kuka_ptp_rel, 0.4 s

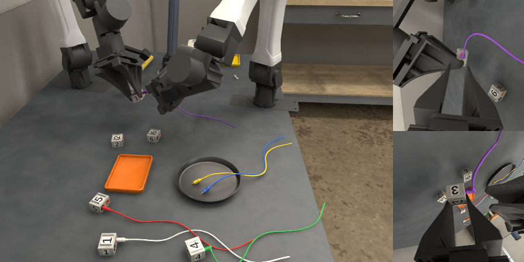R joints 55 -14 131 25 100 54, 248 -26 90, 49 38 -78, -6 91 41, 24. L joints 28 1 131 16 31 38, 244 23 114, -16 -88 -44, 4 44 -90, 25. Camera 897 274 464, -80 -17 -57, -21 98 -1

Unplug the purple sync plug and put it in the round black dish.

R: GRIP(14.4)
L: PTP_REL {A1 1.99, A2 -0.43, A3 3.66, A4 -5.61, A5 0.92, A6 2.78}
